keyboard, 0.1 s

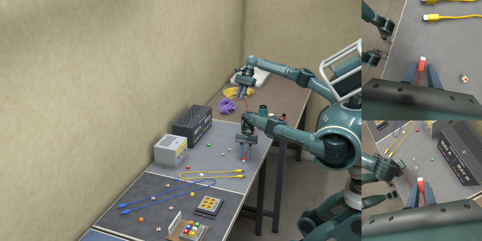R 301 807 1962, -34 86 -38, -74 1 67, 15. L 302 1051 1731, -14 91 -40, -94 0 34, 28. Base. Camera 1066, -1 43 90, 100 3 0

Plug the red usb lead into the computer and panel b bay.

R> x15 L> x28
